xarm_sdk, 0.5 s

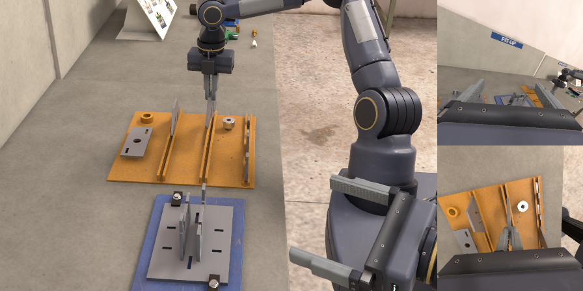R 456 -404 121, -1 0 -100, -99 10 1, 5. L 262 308 323, 88 -47 -7, -44 -86 26, 110. Base. Camera 356 801 736, 5 -84 -54, -100 -7 2
right.set_servo_cartesian([455.9, -403.6, 120.6, 179.7, -0.1, -95.9])
right.set_gripper_position(42)
left.set_servo_cartesian([261.6, 307.8, 323.2, 105.3, -74.4, 46.9])
left.set_gripper_position(850)
base.move(0.0, 0.0, 0.0)

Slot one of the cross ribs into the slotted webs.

right.set_servo_cartesian([455.1, -301.9, 190.9, 179.8, -0.2, -117.0])
right.set_gripper_position(0)
left.set_servo_cartesian([261.5, 308.5, 323.0, 105.1, -74.3, 47.1])
base.move(0.0, 0.1, 0.0)
